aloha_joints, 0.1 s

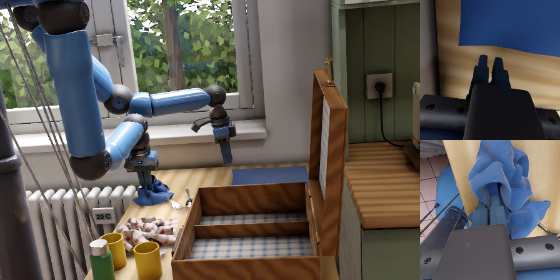R joints -50 -4 101 1 -87 -7, 312 72 33, 9 15 -98, 84 -54 0, 6. L joints -15 30 61 2 -85 -18, 612 66 62, 9 -6 -99, -54 -84 0, 10. Torso joints 770. Base. Camera -185 -1514 659, 41 87 -28, 89 -45 -10
[-0.259, 0.519, 1.064, 0.036, -1.482, -0.313, 0.11, -0.880, -0.071, 1.766, 0.020, -1.522, -0.118, 0.07, 0.770, 0.000, 0.000, 0.000]

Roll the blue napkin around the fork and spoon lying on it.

[-0.259, 0.519, 1.064, 0.036, -1.482, -0.313, 0.11, -0.880, -0.071, 1.767, 0.020, -1.522, -0.119, 0.43, 0.770, 0.000, 0.000, 0.000]
